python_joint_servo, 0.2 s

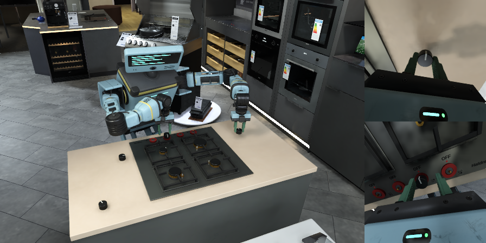R joints 119 23 -83 127 -86 96 126, 341 -49 933, 1 0 -100, -36 -93 0, 51. L joints 131 55 -104 91 -83 85 2, 553 355 917, 1 0 -100, 54 84 0, 35. Torso joints 377. Base. Camera 1586 -764 1812, -72 49 -49, 56 83 0
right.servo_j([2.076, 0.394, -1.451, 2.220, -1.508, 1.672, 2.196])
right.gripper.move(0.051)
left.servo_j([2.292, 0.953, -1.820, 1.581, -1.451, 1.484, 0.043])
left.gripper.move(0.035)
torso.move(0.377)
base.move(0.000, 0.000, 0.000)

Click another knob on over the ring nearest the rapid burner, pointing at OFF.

right.servo_j([2.095, 0.535, -1.449, 2.229, -1.501, 1.681, 2.047])
left.servo_j([2.300, 0.963, -1.808, 1.639, -1.450, 1.497, -0.065])
left.gripper.move(0.023)
